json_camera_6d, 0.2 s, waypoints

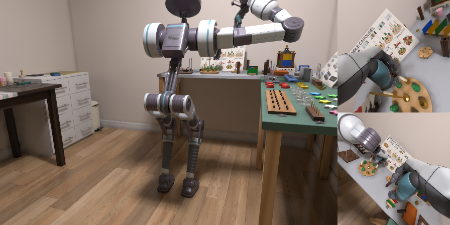R 543 -636 1863, 2 97 26, 4 -26 96, 30, tips 21 33 153, 34 83 155, 9 83 154. L 431 -502 2179, -5 92 40, -59 29 -75, 24, tips 21 -36 153, 33 -80 155, 9 -80 154. Base. Camera 1032, -2 -97 -26
{"right": {"position": [0.543, -0.636, 1.863], "rotation": [-0.999, 0.006, 0.044, 0.041, -0.262, 0.964], "gripper": 0.030, "thumb": [0.021, 0.033, 0.153], "index": [0.034, 0.083, 0.155], "middle": [0.009, 0.083, 0.154]}, "left": {"position": [0.431, -0.502, 2.179], "rotation": [0.805, 0.275, -0.526, -0.591, 0.291, -0.752], "gripper": 0.024, "thumb": [0.021, -0.036, 0.153], "index": [0.033, -0.080, 0.155], "middle": [0.009, -0.080, 0.154]}, "base": [0.000, 0.000, 0.000]}

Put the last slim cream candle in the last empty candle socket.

{"right": {"position": [0.542, -0.636, 1.863], "rotation": [-0.999, 0.007, 0.044, 0.041, -0.262, 0.964], "gripper": 0.030, "thumb": [0.021, 0.032, 0.154], "index": [0.034, 0.083, 0.155], "middle": [0.009, 0.083, 0.154]}, "left": {"position": [0.421, -0.535, 2.188], "rotation": [0.803, 0.273, -0.529, -0.594, 0.294, -0.749], "gripper": 0.024, "thumb": [0.021, -0.035, 0.153], "index": [0.033, -0.081, 0.155], "middle": [0.009, -0.080, 0.154]}, "base": [0.000, 0.000, 0.000]}
